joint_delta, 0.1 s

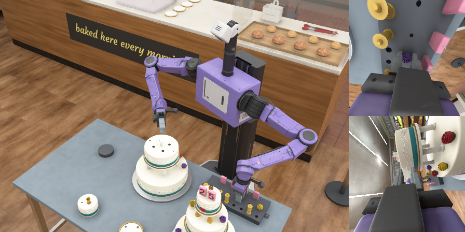R joints 70 68 83 131 102 -18 -114, 461 -42 941, 52 85 0, 0 0 -100, 22. L joints 118 107 47 123 -76 -97 -21, 344 443 764, 0 0 -100, -95 -32 0, 26. Torso joints 664. Base. Camera 1330 1168 2202, -48 -62 -62, -79 61 1

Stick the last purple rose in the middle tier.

R500500500500499500501500 L501506521509520473511475 B500500500
